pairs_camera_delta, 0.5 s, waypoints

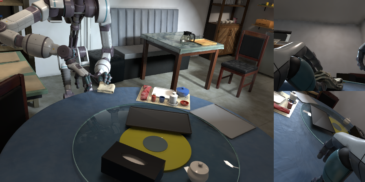R -357 -24 1560, -5 91 41, 86 25 -45, 58, tips 21 19 154, 30 97 155, 5 97 155. L -256 -54 1830, 6 64 -77, -67 59 44, 33, tips 21 -31 153, 29 -84 154, 6 -85 154. Base. Camera 794, 9 -90 -43

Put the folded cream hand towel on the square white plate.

R: position x=+0 y=+0 z=+0 grip=+1 thumb thumb_x=+0 thumb_y=+0 thumb_z=+0 index index_x=+0 index_y=+0 index_z=+0 middle middle_x=+0 middle_y=+0 middle_z=+0 | L: position x=-1 y=+1 z=+0 grip=-3 thumb thumb_x=+0 thumb_y=-4 thumb_z=+0 index index_x=+1 index_y=+0 index_z=+0 middle middle_x=+0 middle_y=+0 middle_z=+1 | base forward=+0 left=+0 turn_left=+0.0
